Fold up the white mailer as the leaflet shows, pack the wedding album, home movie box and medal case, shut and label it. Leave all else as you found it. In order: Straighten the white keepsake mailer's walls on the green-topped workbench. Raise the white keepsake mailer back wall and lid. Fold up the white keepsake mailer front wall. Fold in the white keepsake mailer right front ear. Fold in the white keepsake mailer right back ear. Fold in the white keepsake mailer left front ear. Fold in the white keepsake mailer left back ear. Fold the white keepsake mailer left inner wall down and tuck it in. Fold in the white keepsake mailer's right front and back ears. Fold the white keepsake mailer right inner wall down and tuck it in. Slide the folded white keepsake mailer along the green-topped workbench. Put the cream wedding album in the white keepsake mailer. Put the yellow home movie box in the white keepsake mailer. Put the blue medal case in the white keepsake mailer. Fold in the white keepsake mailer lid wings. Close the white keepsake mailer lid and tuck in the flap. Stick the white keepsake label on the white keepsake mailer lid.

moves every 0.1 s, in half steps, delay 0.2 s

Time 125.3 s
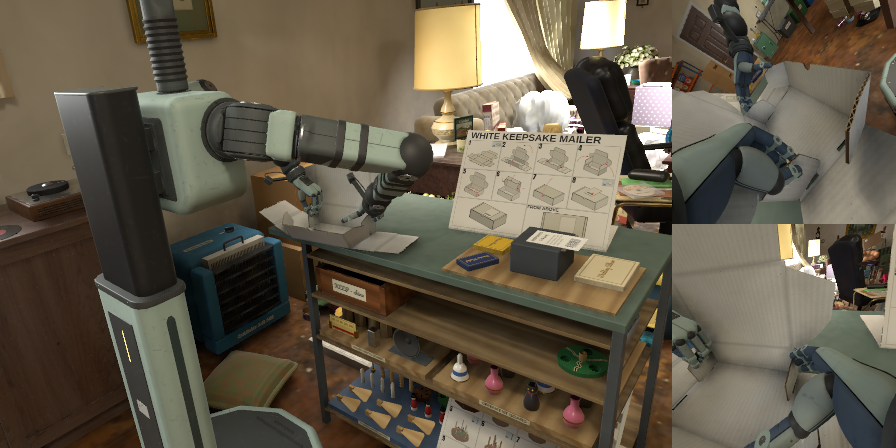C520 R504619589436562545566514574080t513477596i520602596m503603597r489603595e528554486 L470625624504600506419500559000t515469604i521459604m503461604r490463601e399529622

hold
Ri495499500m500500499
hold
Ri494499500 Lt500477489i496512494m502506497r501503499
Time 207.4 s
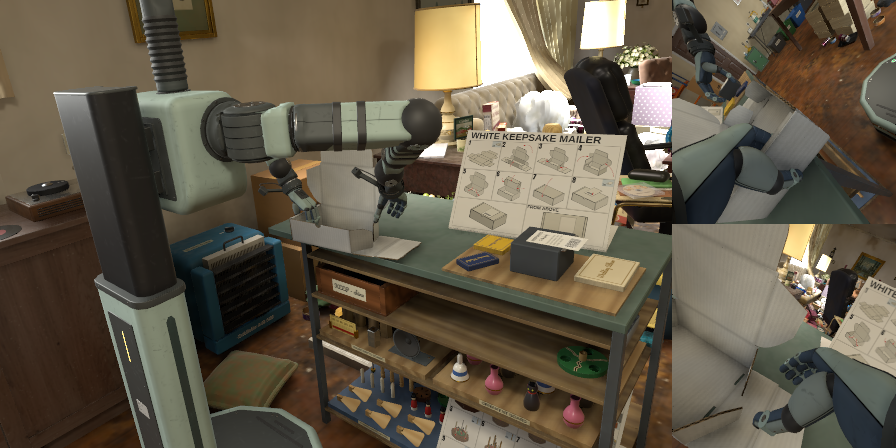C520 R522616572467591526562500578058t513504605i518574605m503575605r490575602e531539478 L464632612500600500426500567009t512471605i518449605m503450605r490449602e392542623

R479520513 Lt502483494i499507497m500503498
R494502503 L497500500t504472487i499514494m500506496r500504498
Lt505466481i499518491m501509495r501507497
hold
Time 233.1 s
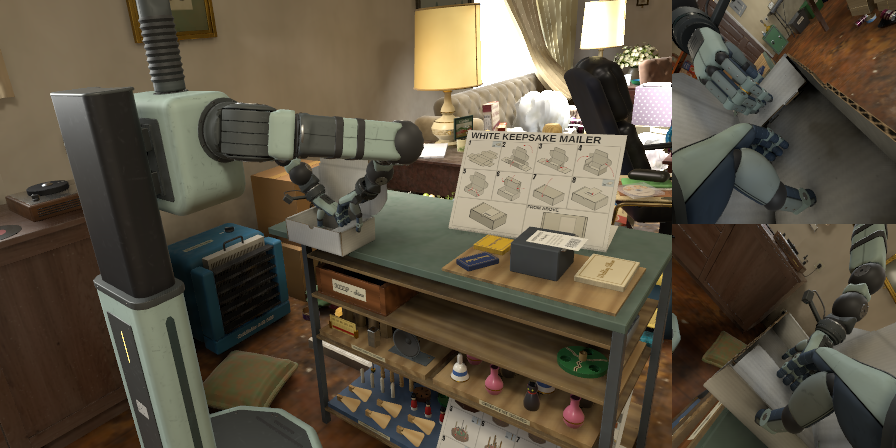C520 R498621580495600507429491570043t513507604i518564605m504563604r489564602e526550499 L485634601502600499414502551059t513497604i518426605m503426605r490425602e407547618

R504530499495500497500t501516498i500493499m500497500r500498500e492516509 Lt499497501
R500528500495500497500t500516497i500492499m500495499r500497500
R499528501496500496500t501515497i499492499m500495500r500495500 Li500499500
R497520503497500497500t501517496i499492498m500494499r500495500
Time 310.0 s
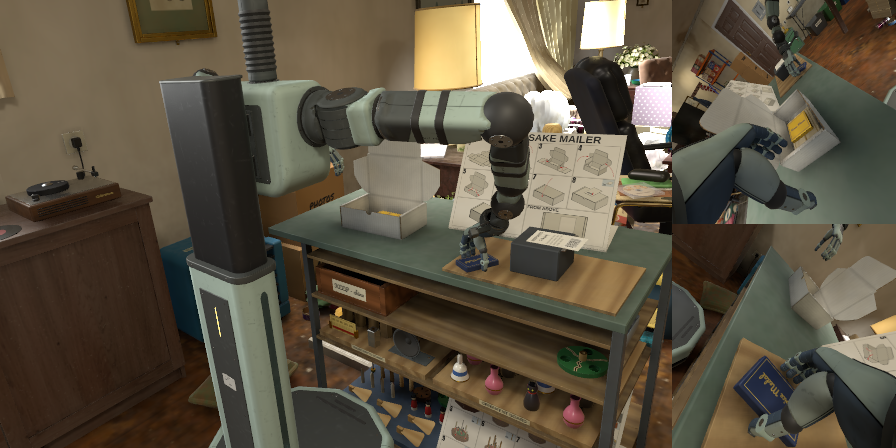C520 R573633533500600502466498594068t513497604i517578606m503578605r489578602e566537463 L483598642508600496412509547064t512499605i517422605m503422605r489422602e400523638

Rt499515501i500494500m500497500
R498506491
R499498493t499513501i500498500
R499498496t500509500m500498500
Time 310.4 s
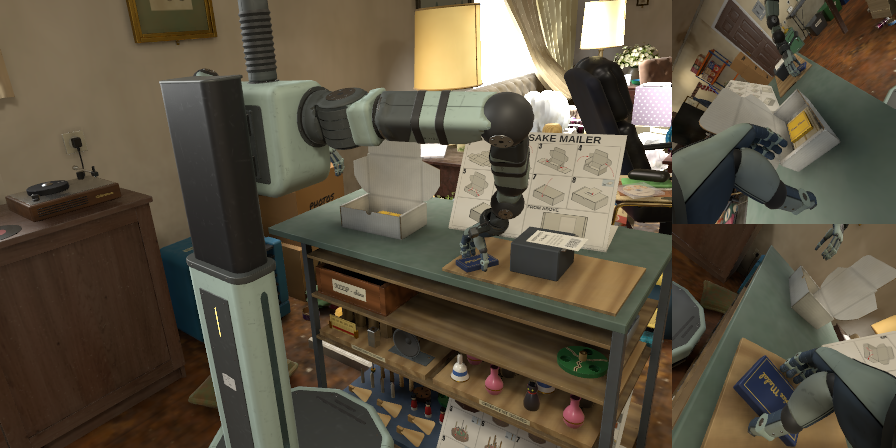C520 R573633533500600502466498594066t514498604i517575606m503578605r489578602e566537463 L484599642508600496412509547064t512499605i517422605m503422605r489422602e400523638

Rt500504500i500502500
Rt500495499i500506499m500503500
Rt500495500i500505500
Rt500495500
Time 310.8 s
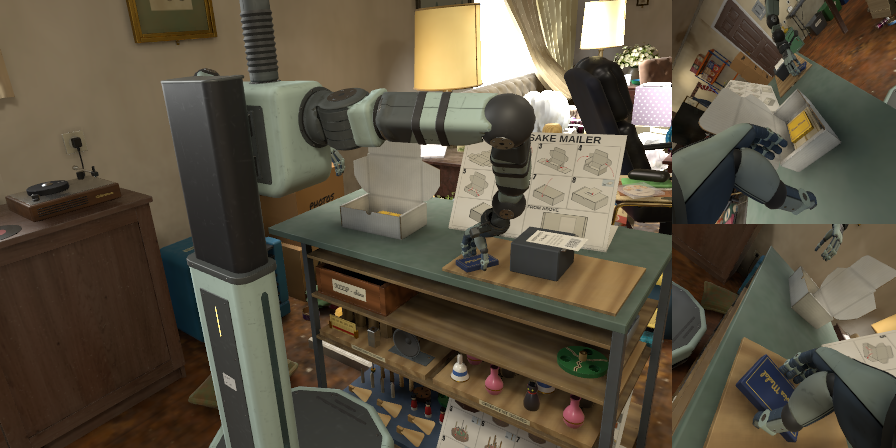C520 R573633532499600502466498594057t513504605i517573606m503576605r489578602e566537462 L484598642508600496412509547064t512499605i517422605m503422605r489422602e400523638

Rt500496500
hold
R499498499
hold
R499498499
Rt500501500
Rt500502500
hold
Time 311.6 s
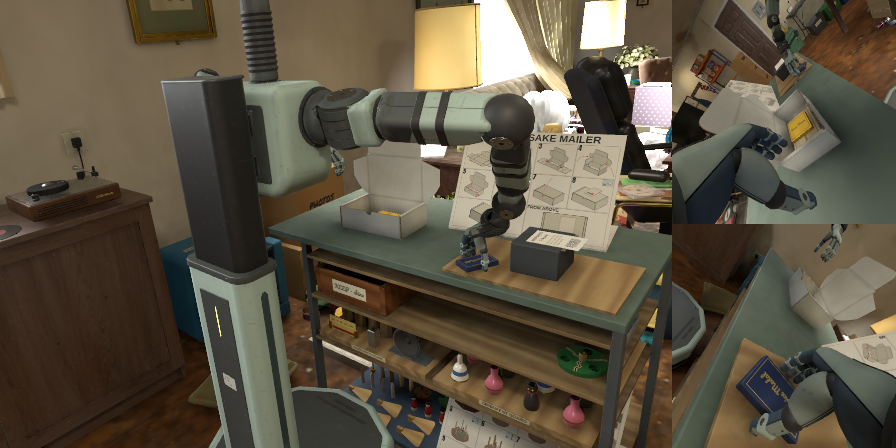C520 R573633532499600502466497594067t513499605i517578606m503578605r489578602e565537462 L484598642508600496412509547064t512499605i517422605m503422605r489422602e399523638

hold
Rt500502500i500499500m500497500r500498500
Rt500505500i500496500m500495500r500495500
Rm500495500
Rt500505500i500496500m500495500r500495500
Rt500505500i500496500m500495500r500495500
Rt500505500i500496500m500495500r500495500
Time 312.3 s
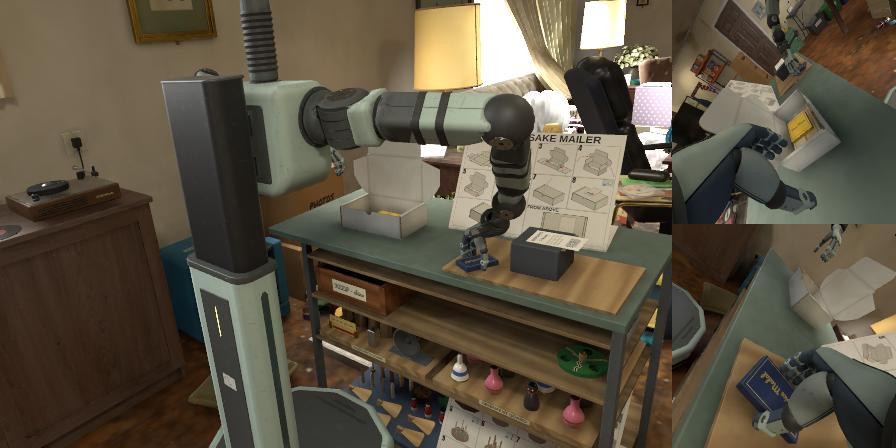C520 R573633532499600502466497594059t513503605i517576606m503575605r489575602e565537462 L484598642508600496412509547064t512499605i517422605m503422605r489422602e399523638

Rt500505500i500496500m500495500r500495500
Rt499500500i500496500m500495500r500495500
Ri500496500m500501500r501500500
R499500499i500496500r500501500
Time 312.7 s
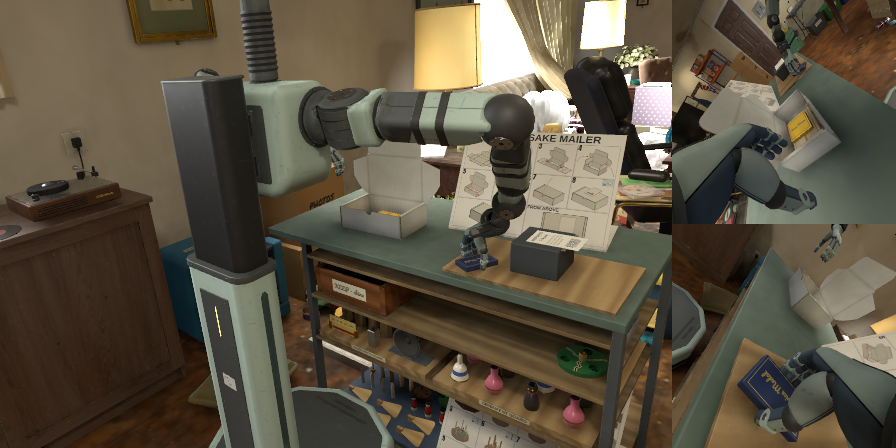C520 R573633532499600502466497594051t513507605i517571606m503569605r489569602e565537462 L484598642508600496412509547064t512499605i517422605m503422605r489422602e399523638

Rt500501500i501500500m500499500r500499500
Rt501511499i500496499m500496499
Rt501522498i500489499m501492499r500497499
Rt502531494i499484497m501491498r500496499
Rr500495499
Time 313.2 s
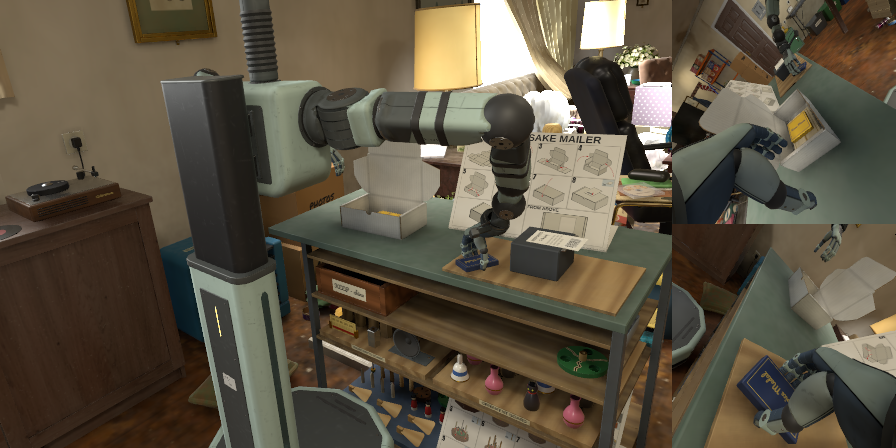C520 R573633532499600502466497594050t513505604i518568606m503568605r489568602e566537462 L484598642508600496412509547064t512499605i517422605m503422605r489422602e399523638

Rt502531494i500483497m500490498
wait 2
R499496499
R499490499
R497482500
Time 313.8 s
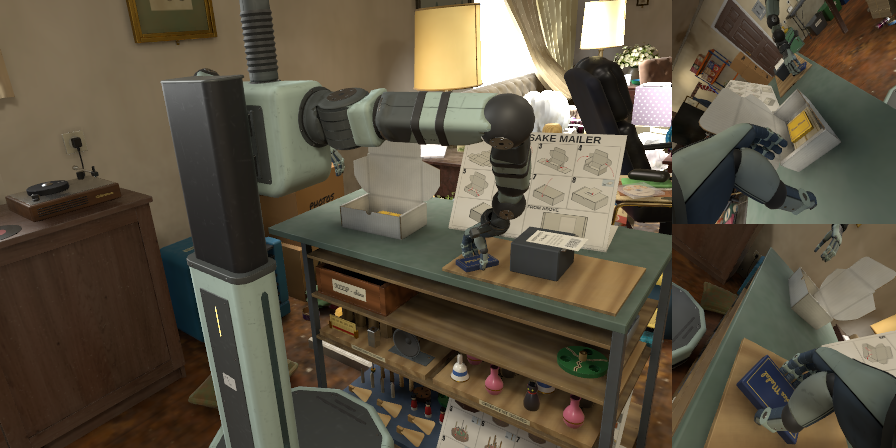C520 R573633532499600502466498594046t513507605i518566605m503566605r489566602e566537462 L484599642508600496412509547064t512499605i517422605m503422605r489422602e399523638

R497478500
R497482500
R499490499
hold
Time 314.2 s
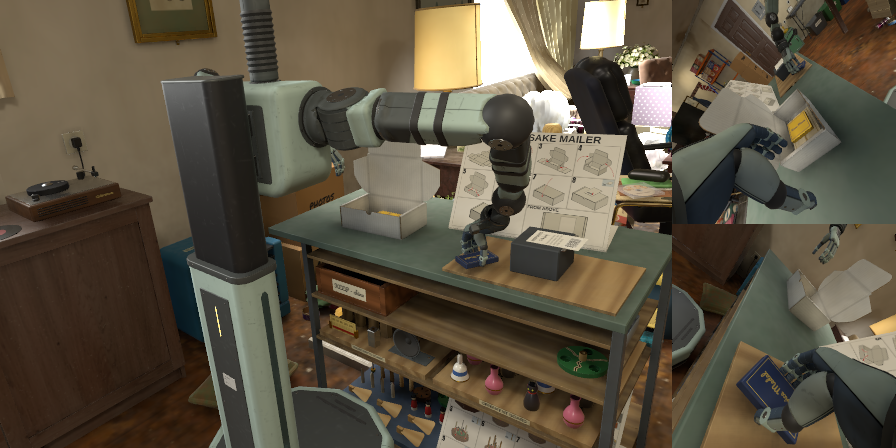C520 R573631532499600503466497594046t513507605i518566605m503566605r489566602e564537460 L484599642508600496412509547064t512499605i517422605m503422605r489422602e399523638

hold
Rt500527495i499486497m500492498
Rt500511499i500494499m500497499r500499500
Rt500499500i501500500m500501500r500501500
Ri500501500
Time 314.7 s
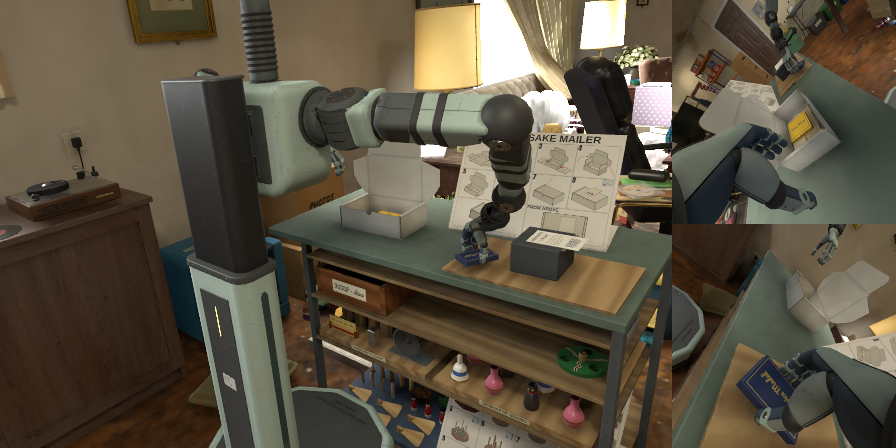C520 R573629532499600502466497594046t513507605i518566605m503566605r489566602e564537459 L484598642508600496412509547064t512499605i517422605m503422605r489422602e399523638

Ri500501500m500501500r500501500
Rt500501500i500501500m500501500r500501500
Rt500499500i500502500m500502500r500503500
Rt500495500i500507500m500506500r500507500
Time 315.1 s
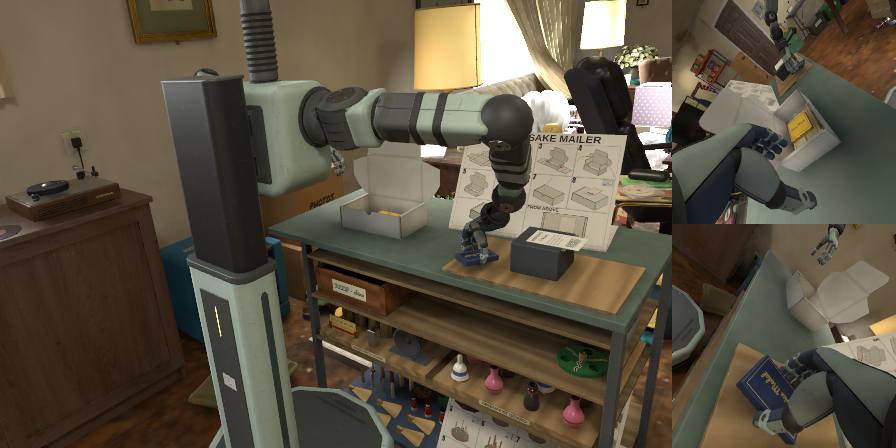C520 R573629532499600502466497594050t513505604i518568605m503568605r489567602e564537459 L484598642508600496412509547064t512499605i517422605m503422605r489422602e399523638

Rt500493500i500509500m500509500r500510500
Rt499496500m500508500
Rt499499500
Rt500501500
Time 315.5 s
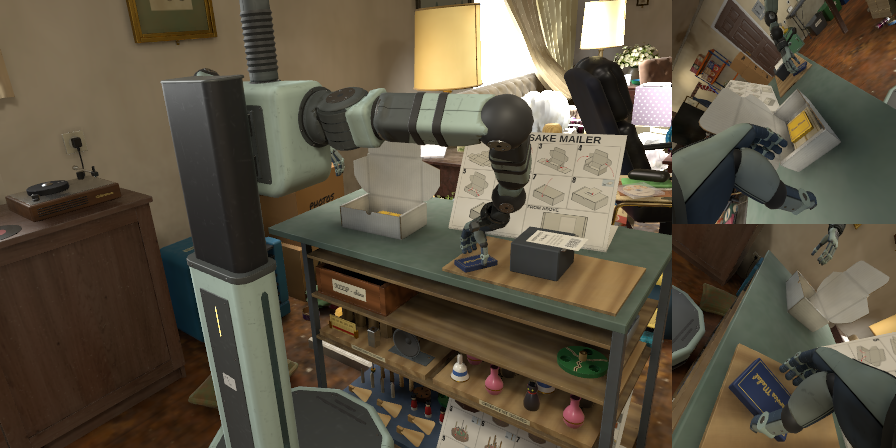C520 R573629532499600502466497594061t513501605i518574605m503573605r489574602e564537459 L484598642508600496412509547064t512499605i517422605m503422605r489422602e399523638

Rt500501500
Rt500501500
R500496500
R500474500
R499448501
R497454500
hold
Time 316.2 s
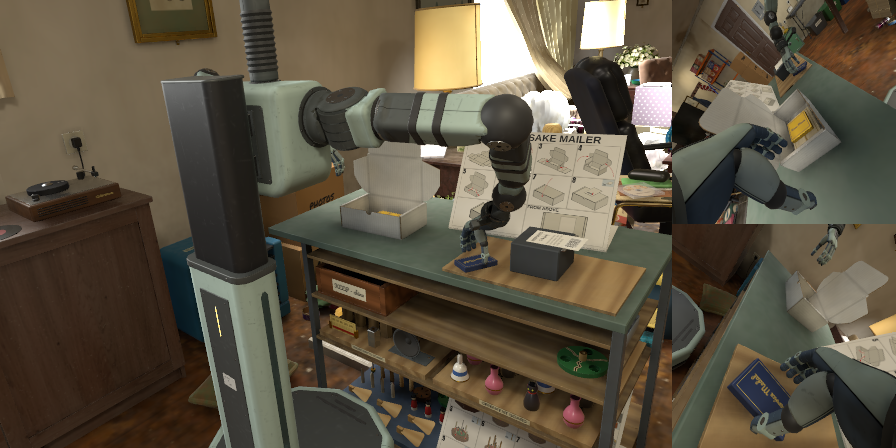C520 R573627532499600502466497594065t513500604i518578605m503578605r489578602e563537458 L484599642508600496412509547064t512499605i517422605m503422605r489422602e399523638

R499496499
hold
R499500499
R496522496500502500500
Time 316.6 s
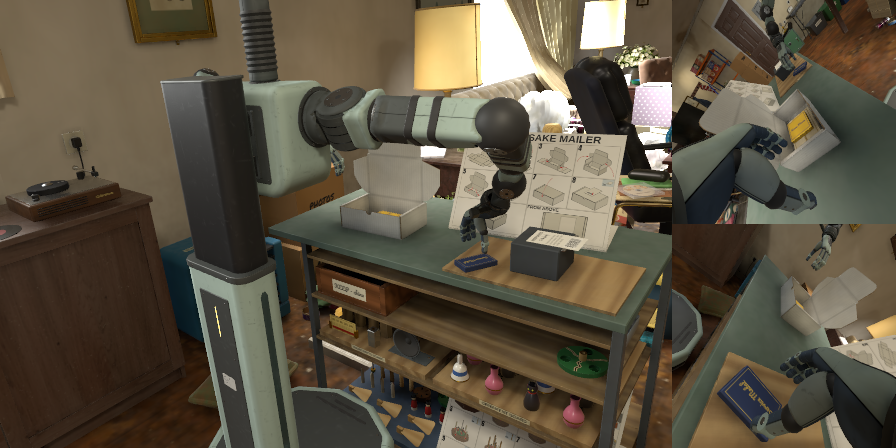C520 R573621532499600503466497594065t513500604i518578605m503578605r489578602e561537455 L484598642508600496412509547064t512499605i517422605m503422605r489422602e399523638

R495548494
R496550496500502500500
R497532497
R499522499
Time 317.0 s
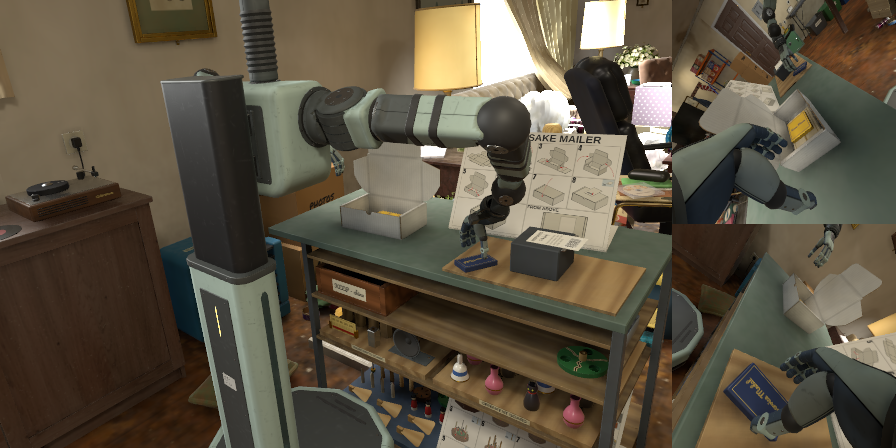C520 R572626532499600502467498594065t513500604i518578605m503578605r489578602e563537457 L484598642508600496412509547064t512499605i517422605m503422605r489422602e399523638

R499518499
R499512499
hold
hold
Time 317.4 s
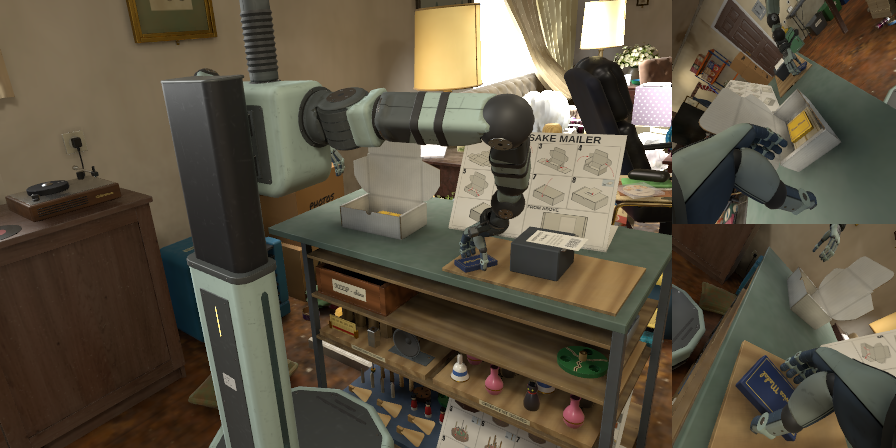C520 R572633531499600502468497595065t513500604i518578605m503578605r489578602e565537461 L484599642508600496412509547064t512499605i517422605m503422605r489422602e399523638

Rt500502500i500499500m500499500r500498500
Rt500505500i500495500m500495500r500495500
Rt500506500r500494500
Rt500506500i500495500m500495500r500494500
Rt500507500i500495500m500495500r500495500
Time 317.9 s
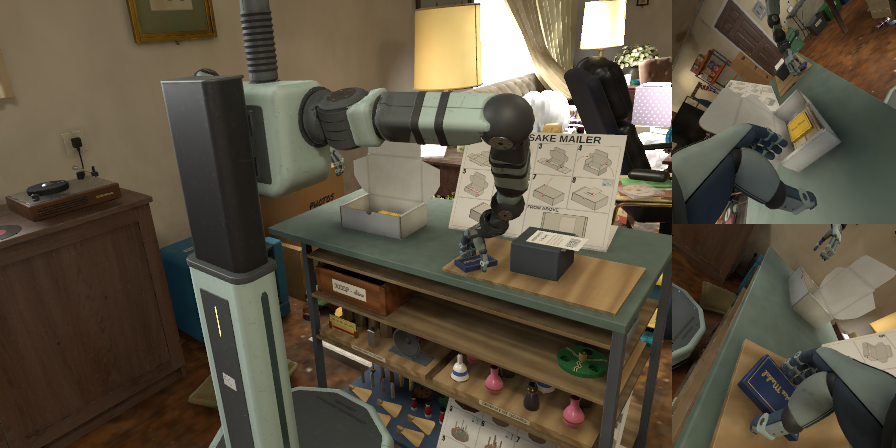C520 R572633532499600502468498595064t513500604i518576605m503576605r489576602e565537461 L484599642508600496412509547064t512499605i517422605m503422605r489422602e399523638

Rt500507500i500495500m500495500r500495500
R497500500t500507500i500495500m500495500r500495500
Rt500508500i500495500m500495500r500495500
Ri500495500m500495500r500495500
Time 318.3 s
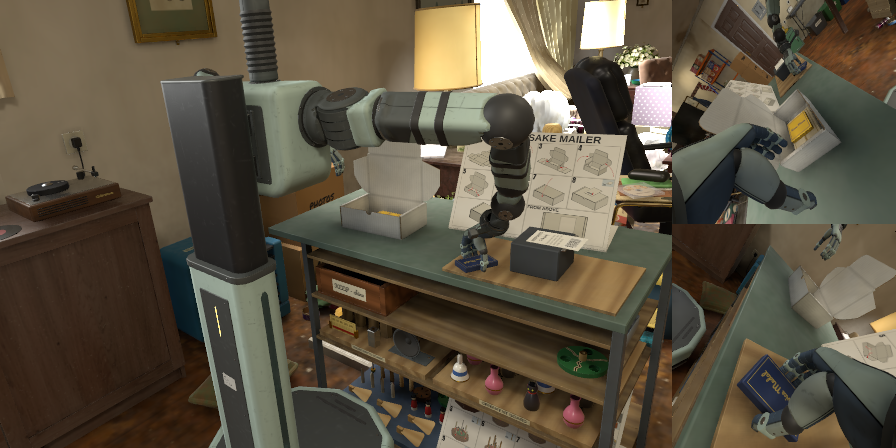C520 R572633531499600502468498595054t513502604i518569605m503569605r489568602e565537461 L484598642508600496412509547064t512499605i517422605m503422605r489422602e400523638

Ri500495500m500495500r500495500
Rt500503501i500501500m500495500r500501500
Rt500512500i500496499m500498499r500499500
Rt501524498i500490498m500496498r501498500
Rt502535495i499484497m500493498r501496499
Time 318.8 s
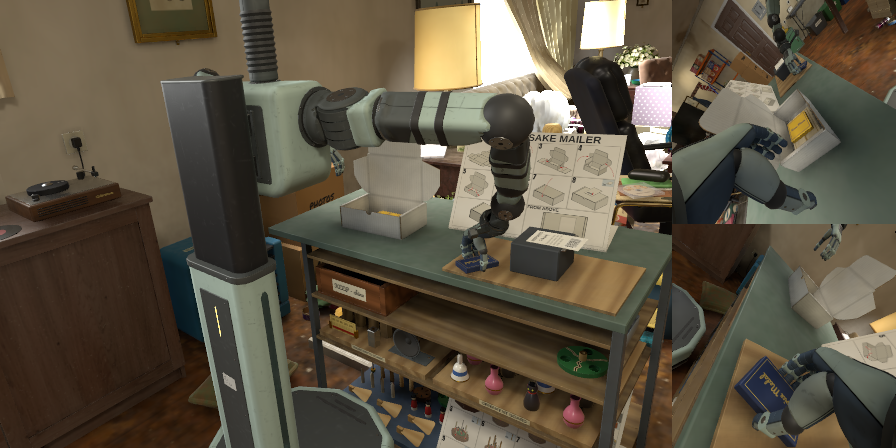C520 R572633531499600502468498595049t513502604i518565605m503564605r489564602e565537461 L484599642508600496412509547064t512499605i517422605m503422605r489422602e400523638

Rr500496499
Rt502534494m501492498
Rt502533494i500485497
R497490500
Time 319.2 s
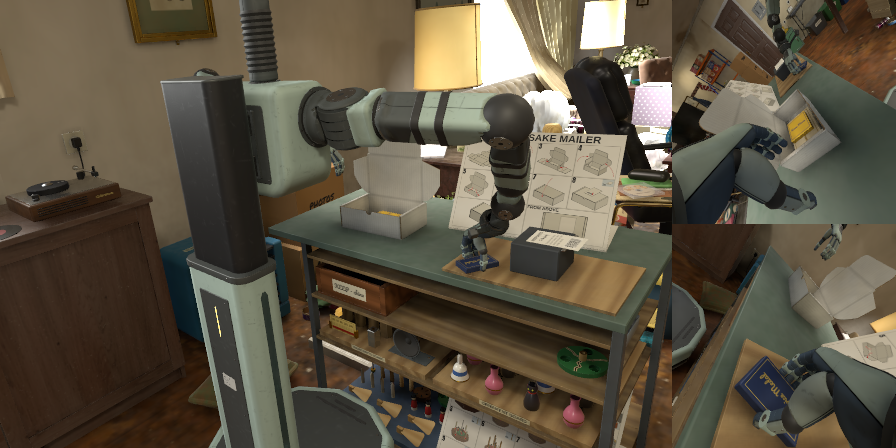C520 R572633531499600502468498595047t513504604i518563605m503564605r490564602e565537461 L484598642508600496412509547064t512499605i517422605m503422605r489422602e400523638

R497476500
R497478500
R499488499
hold
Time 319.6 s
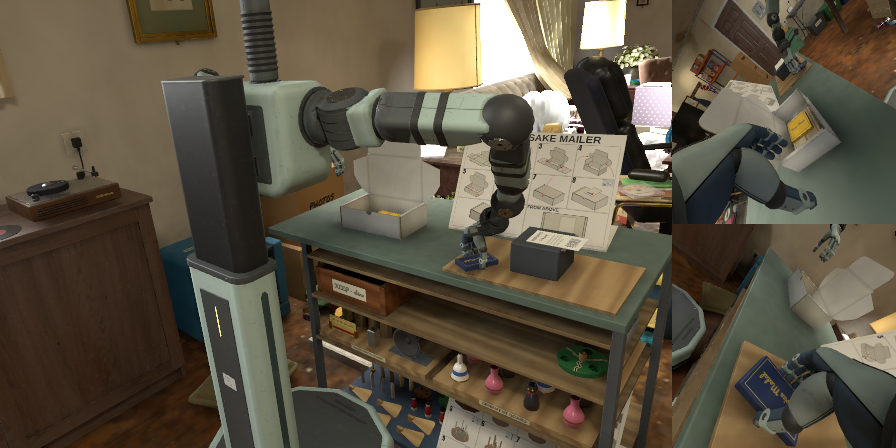C520 R572632531499600502468498595046t513505604i518564605m504564605r489564602e564537459 L484599642508600496412509547064t512499605i517422605m503422605r489422602e399523638

hold
R492464512500506500500
R483432529500514500500
R474428548500522500500
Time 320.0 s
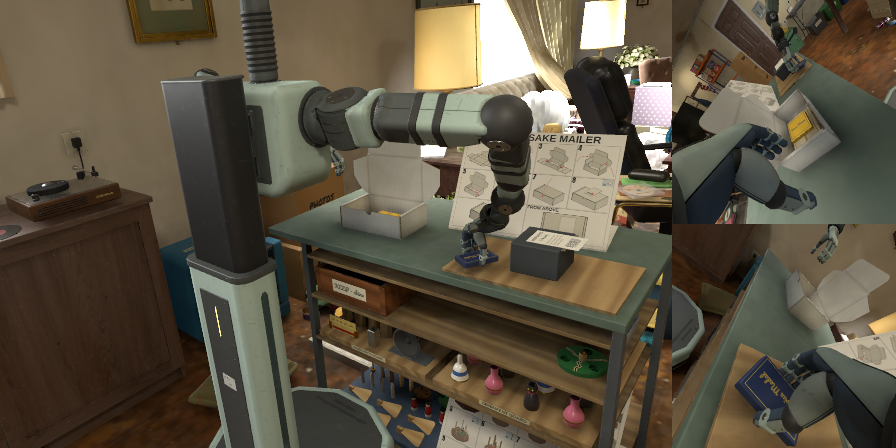C520 R572630531499600502468497595046t513505604i518564605m504564605r489564602e564537458 L484598642508600496412509547064t512499605i517422605m503422605r489422602e399523638

R467446562500528500500
R463462572500532500500
R462472575500532500500
R462476572500532500500
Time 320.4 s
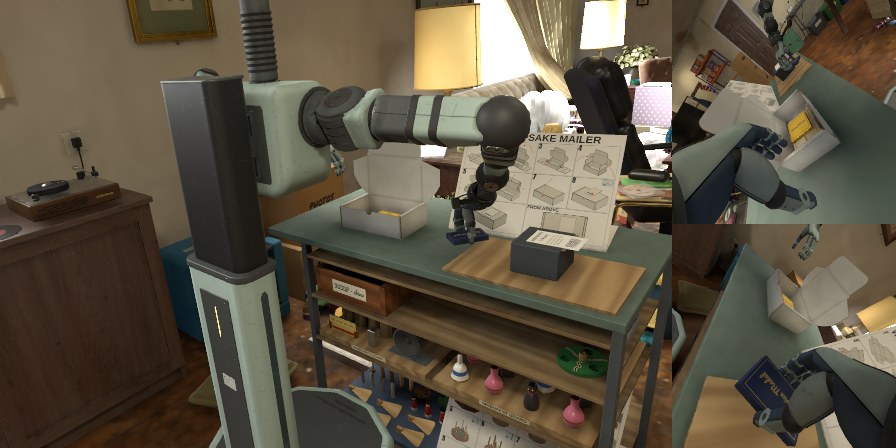C520 R568617541500600503482497598046t514505604i518564605m504564605r489564602e562536456 L484598642508600496412509547064t512499605i517422605m503422605r489422602e399523638

R463478569500534500500t500532494i499483496m500492498e534470582
R463478569500534500500e531470591
R461478570500532500500
R460480572500532500500
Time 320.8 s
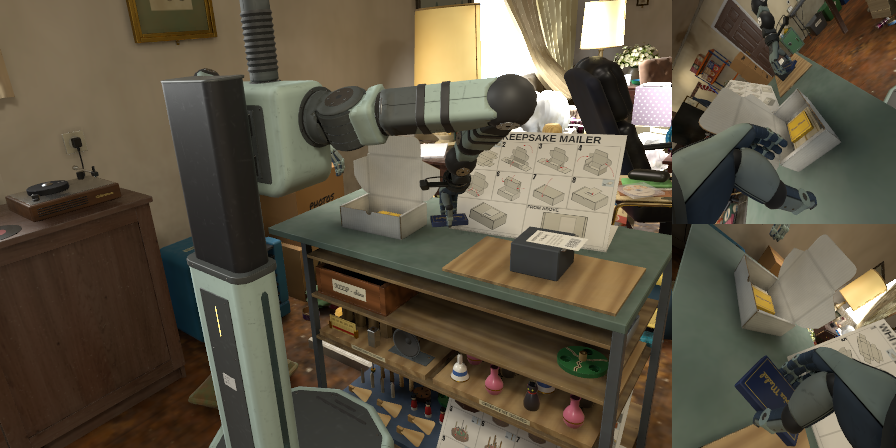C520 R560612557500600502506498600046t513505604i518564605m504564605r489564602e569529470 L484599642508600496412509547064t512499605i517422605m503422605r489422602e399523638

R458482576500534500500
R454486577500532500500
R451488577500530500500
R448492577500528500500e453474656
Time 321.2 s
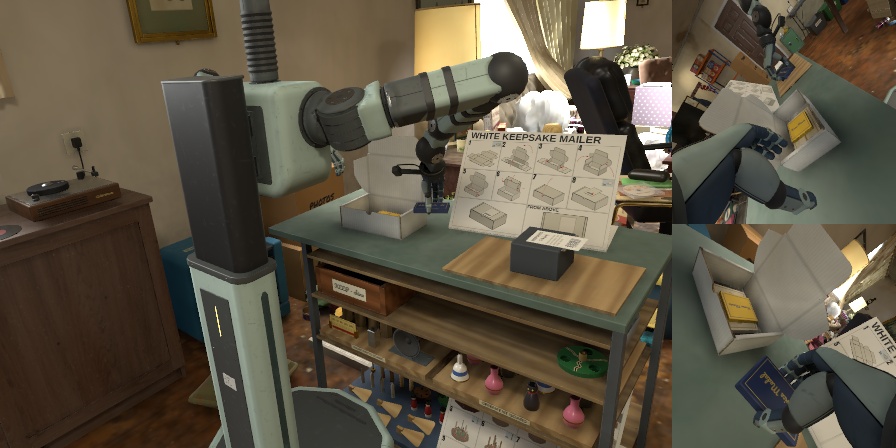C520 R552608573501600502530498595046t513505604i517564605m503564605r489564602e573521496 L484599642508600496412509547064t512499605i517422605m503422605r489422602e399523638

R444496578500528500500e437488651
R443502574501524499500
R441506572501522499500
R443510574500520500500
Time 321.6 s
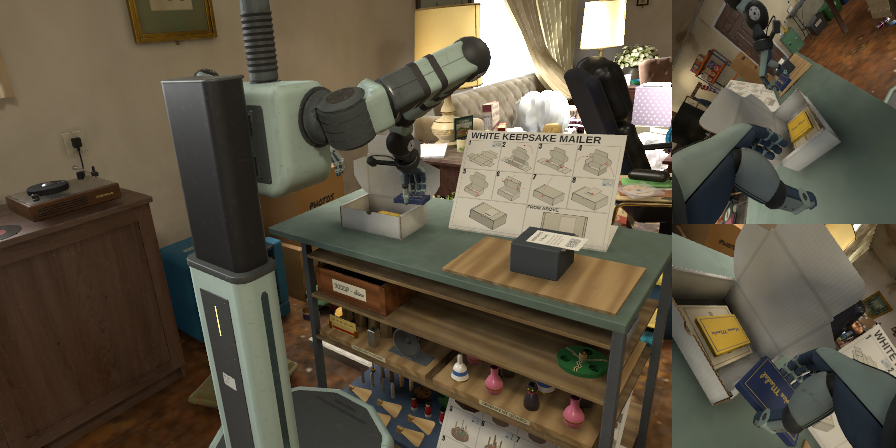C520 R540606590501600502549498587046t513505604i517564605m503564605r489564602e564515529 L484599642508600496412509547064t512499605i517422605m503422605r489422602e399523638

R443514574500518500500
R447522572501514499500
R454528566501508499500
R471518540
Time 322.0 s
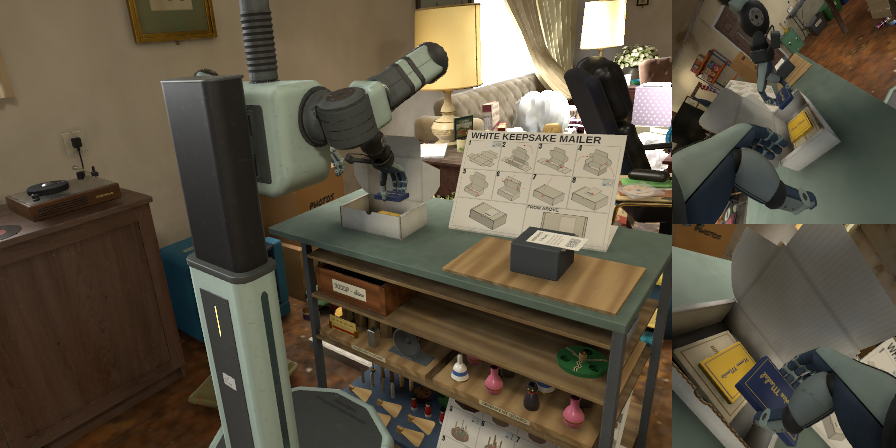C520 R528609606501600502562498579046t513505604i517564605m503564605r489564602e547517552 L484599642508600496412509547064t512499605i517422605m503422605r489422602e399523638

hold
hold
R503498497t499532494r501496500
hold
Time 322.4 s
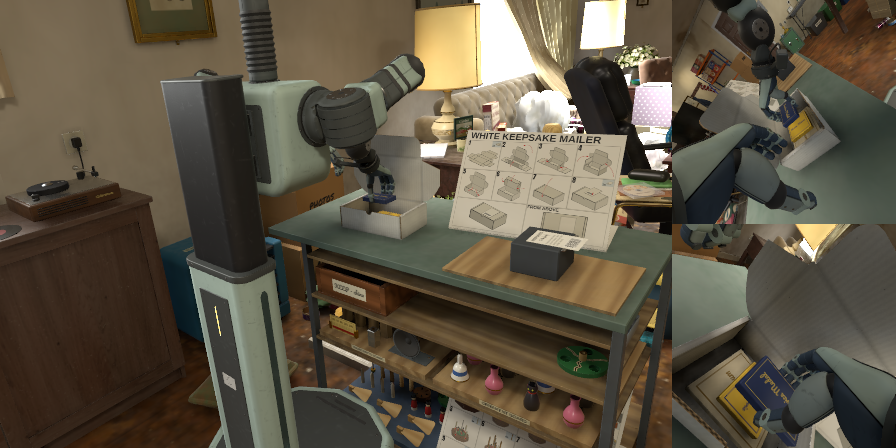C520 R521613616502600502564498576046t513505604i517564605m503564605r489564602e538522560 L484599643508600496412509547064t512499605i517422605m503422605r489422602e399523638

R500498497500502500500
R500498497
hold
R501502499e506508497
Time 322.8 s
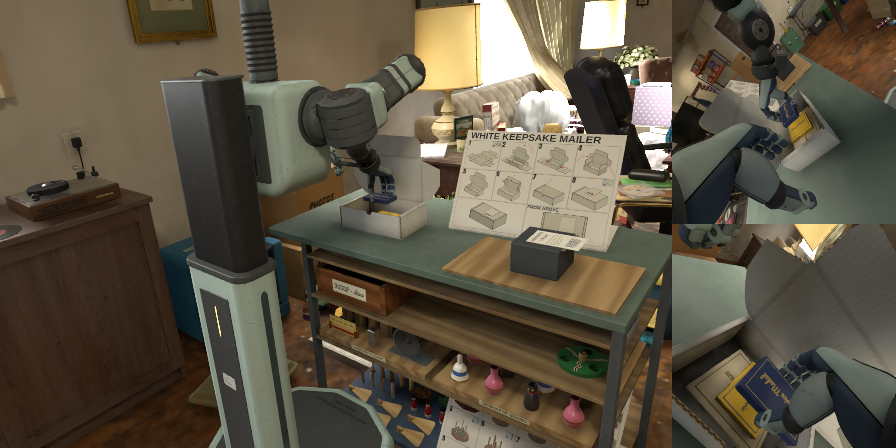C520 R521613616502600502565497576046t512505604i517564605m503564605r490564602e538522560 L484599642508600496412509547064t512499605i517422605m503422605r489422602e399523638

R504518507e503524503
R509536516
R507550510
R503550503
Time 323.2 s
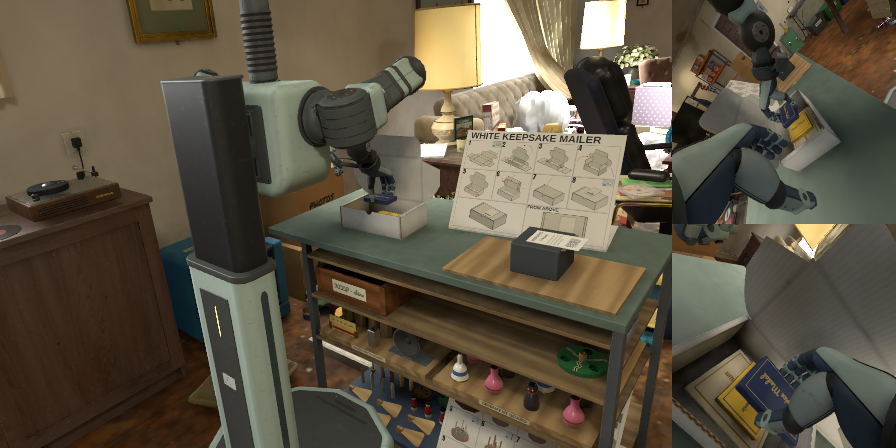C520 R522614616502600502565497576046t512505604i517564605m503564605r490565602e538524560 L484599642508600496412509547064t512499605i517422605m503422605r489422602e399523638

R500536500t502531494i500484496r500495499
R500522497
R499516496
R500514497
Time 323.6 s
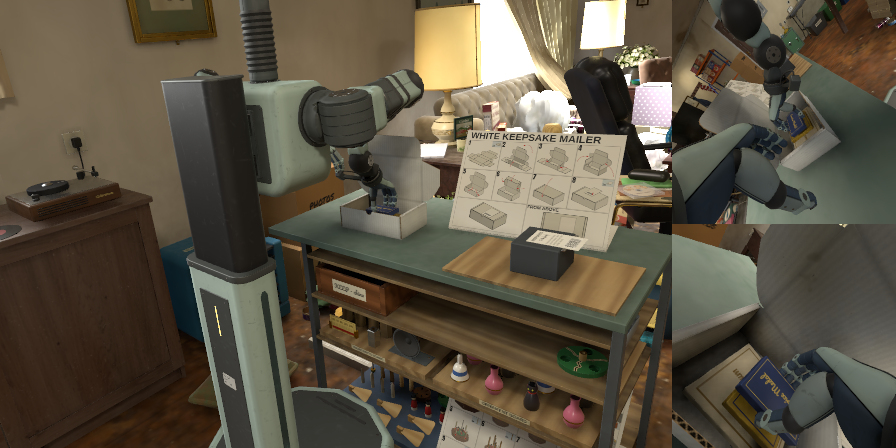C520 R523624618502600502565498576046t512505604i517564605m503564605r490565602e537531562 L484599642508600496412509547064t512499605i517422605m503422605r489422602e399523638

hold
hold
R500502497t501524497i500488498m500494499r500496499
Rt500508500i500496500m500498500r500499500
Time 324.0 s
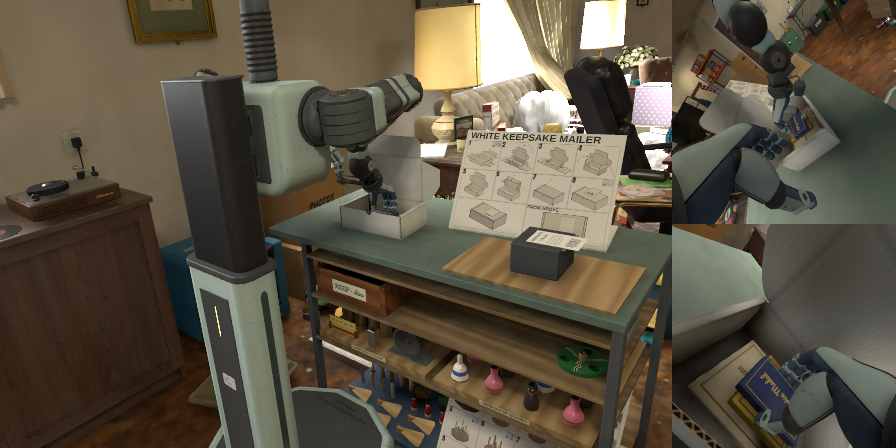C520 R523627618502600502565498576046t512505604i518564605m503564605r489564602e536533562 L484599642508600496412509547064t512499605i517422605m503422605r489422602e399523638

Rt500499500i500501500m500501500r500501500
hold
Ri500501500m500501500r500501500
Rt500499500m500501500r500501500
Rt500497500i500503500m500503500r500503500
Rt500495500i500509500m500509500r500508500
Rt500496500i500510500m500511500r500509500
Rt500499500i500509499m500510499
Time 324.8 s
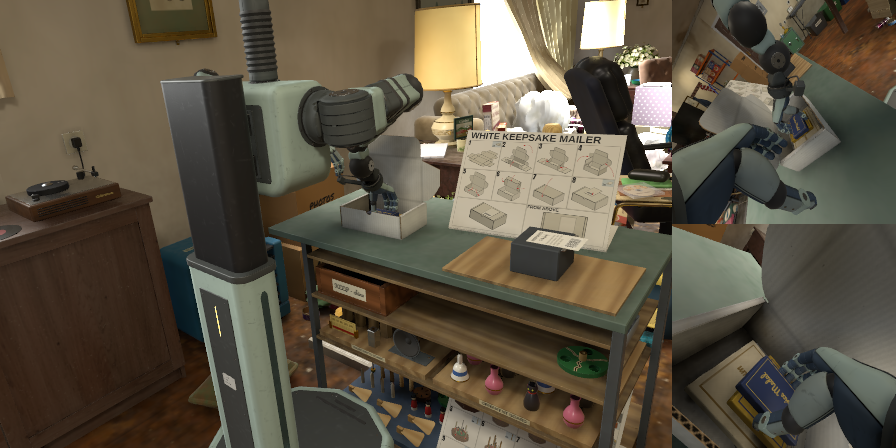C520 R523627618501600502565498576052t512502604i518567605m503567605r489567602e537533562 L484599642508600496412509547064t512499605i517422605m503422605r489422602e399523638

Rt500502500i500503499m500507499
Rt500505500i500499500m500501500
Rt501508501i500495501m500496501
Rt501517500i500490500m500492500
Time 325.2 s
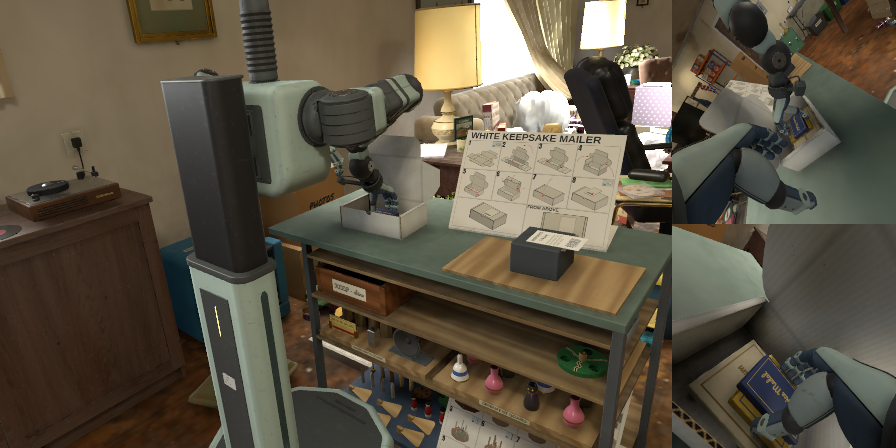C520 R523627618502600502565498576065t512499604i518577605m503577605r489575602e536533562 L484599642508600496412509547064t512499605i517422605m503422605r489422602e399523638

R500496497t501523499i499487500m500490500
R501486499t501517499i500492500m500494500r500494500
R501474499t501509499i500492500m500495500r500491500
R500468497t500499500i500497500m500497500r500490500
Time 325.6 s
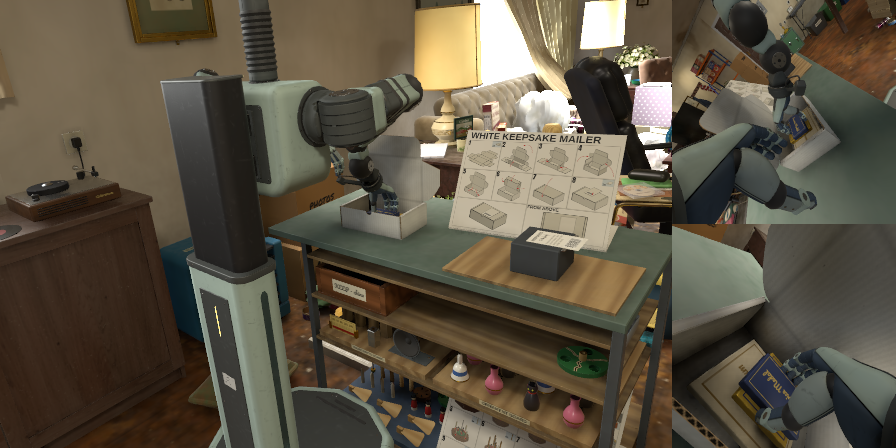C520 R523627618502600502565498576048t513510605i518570605m503571605r489575602e537533562 L484599642508600496412509547064t512499605i517422605m503422605r489422602e399523638

R499464496t500497500i500499500m500498500r500501500
R497456494t499499500r501500500
R495446491
R491444487i500499500
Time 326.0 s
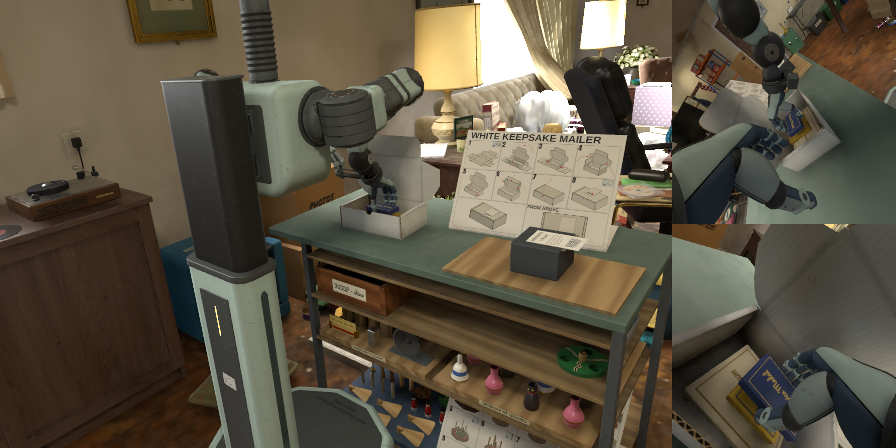C520 R523621618502600502565498576050t513507605i518570606m503570605r489569603e537529561 L484599642508600496412509547064t512499605i517422605m503422605r489422602e399523638

R487448482
R491468487
R497488494
hold
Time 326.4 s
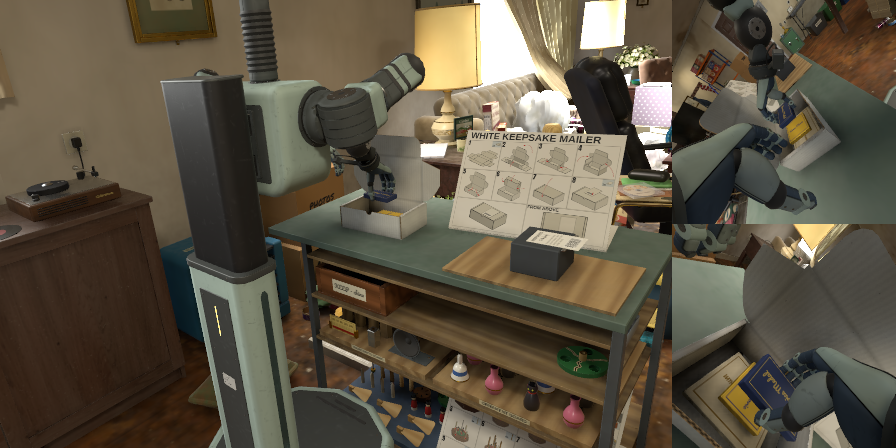C520 R521610616502600502565497576050t513507605i518570606m503570605r490570603e538520560 L484599642508600496412509547064t512499605i517422605m503422605r489422602e399523638

R501498499
hold
hold
R499498496
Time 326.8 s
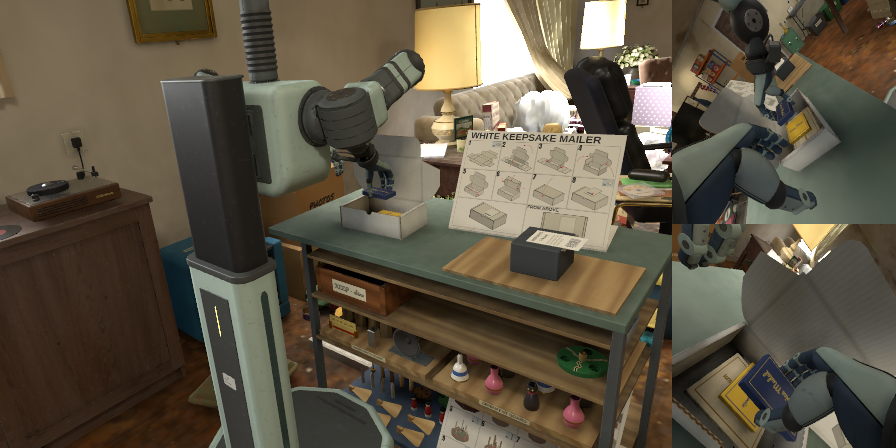C520 R521609616502600502565497576050t513506605i518570606m503570605r490569603e537519559 L484599642508600496412509547064t512499605i517422605m503422605r489422602e399523638

R500498494
hold
R500498497
hold
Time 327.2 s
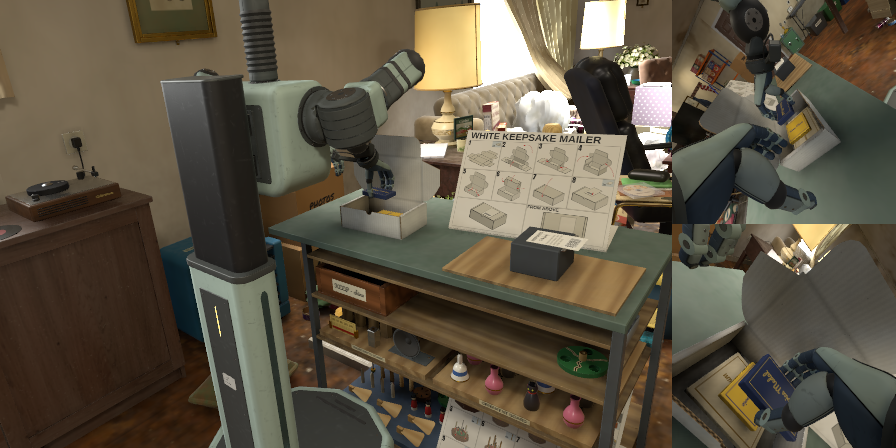C520 R520609615502600502565497576050t513506605i518570606m503570605r490569603e538519559 L484599642508600496412509547064t512499605i517422605m503422605r489422602e399523638

hold
R506526503e504528504
R511554509
R512570511
R508566509
R503546503
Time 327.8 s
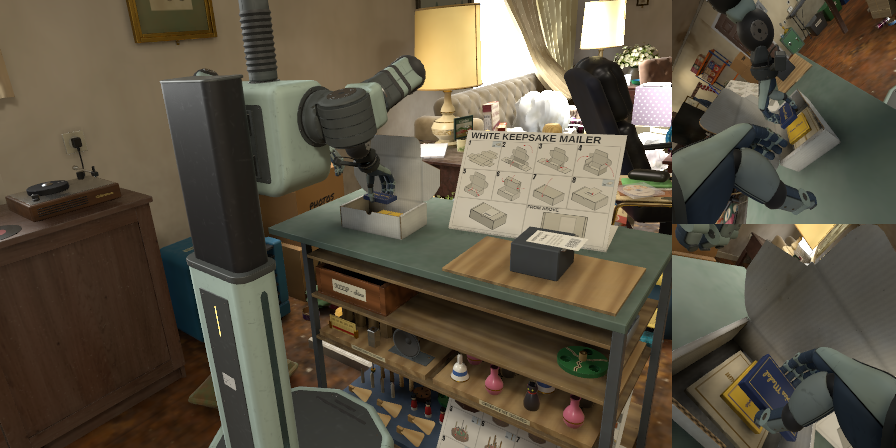C520 R522614617502600502565498576050t513506605i518570606m503570605r490569603e538524560 L484599642508600496412509547064t512499605i517422605m503422605r489422602e399523638

R500526497
R500516497
R500514497
R500508497
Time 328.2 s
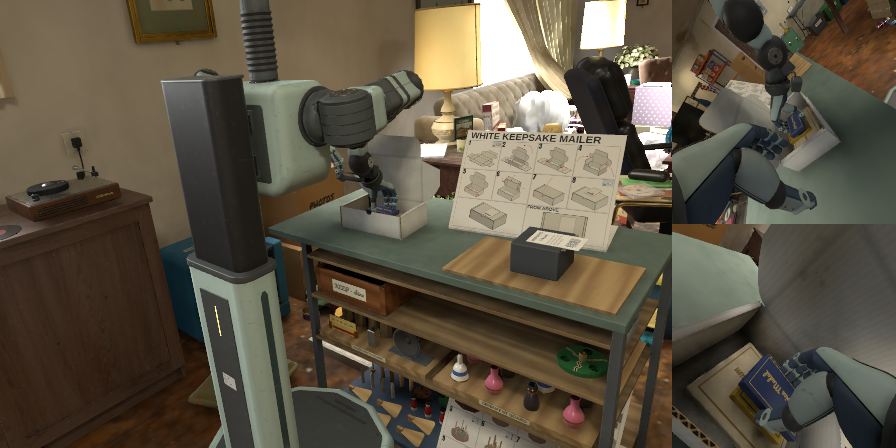C520 R523625618502600502565498576050t513506605i518570606m503570605r490569603e537531562 L484599642508600496412509547064t512499605i517422605m503422605r489422602e399523638

hold
hold
Rt500501500
Rt501500500
Rt500499500i500501500m500501500r500501500
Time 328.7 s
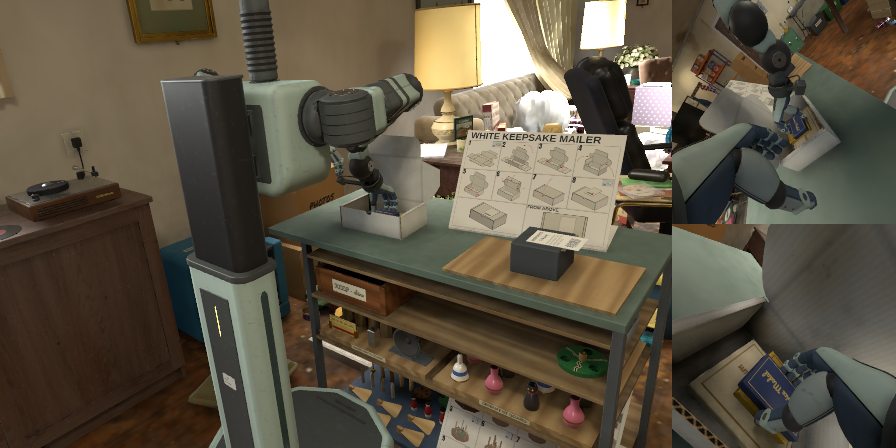C520 R523627618502600502565498576052t513506605i518570606m503570605r490570603e536533562 L484599642508600496412509547064t512499605i517422605m503422605r489422602e399523638

Rt500499500
Rt500498500i500502500m500502500r500502500
Ri500502500m500502500r500502500
Rt500495500i500507500m500506500r500506500
Rt500492500i500512499m500510500r500510500
Rm500509500r500509500
Ri500505500m500507500
Ri500501500
